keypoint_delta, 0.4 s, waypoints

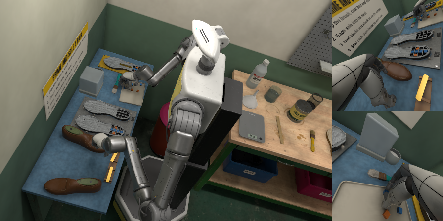R 67 1431 1310, 0 100 0, -87 0 49, 0, tips 18 38 122, 19 62 124, 7 47 79, -11 44 70. L -17 1335 776, 1 100 -1, 63 -1 -77, 45, tips 12 -9 132, 16 -93 134, 7 -47 80, -11 -43 71. Base. Camera 1439, 18 76 62, 97 -24 0

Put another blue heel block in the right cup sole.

R501473467508500500508501499t500504499i500496498m500500494r500500496 L500500500500500500500500500t500500500i500500500m500500500r500500500 B500500500
